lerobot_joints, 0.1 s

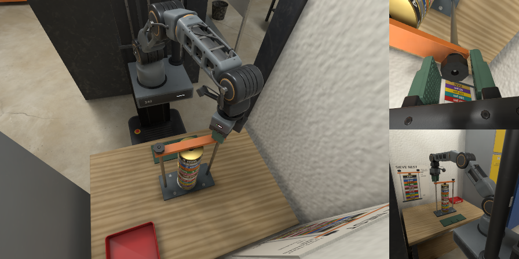R joints -12 38 55 1 87 157, 605 122 363, -1 1 -100, -58 82 1, 39. Torso joints 486. Base. Camera 852 -89 807, -52 25 -82, 33 94 8
{"j1.pos": -12.4, "j2.pos": 38.3, "j3.pos": 55.0, "j4.pos": 0.7, "j5.pos": 87.4, "j6.pos": 157.2, "grip.pos": 41, "t1.pos": 485.9, "forward.pos": 0.0, "left.pos": 0.0, "turn_left.pos": 0.0}

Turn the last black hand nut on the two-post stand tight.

{"j1.pos": -12.2, "j2.pos": 38.3, "j3.pos": 54.9, "j4.pos": 1.0, "j5.pos": 87.7, "j6.pos": 133.0, "grip.pos": 41, "t1.pos": 486.0, "forward.pos": 0.0, "left.pos": 0.0, "turn_left.pos": 0.0}
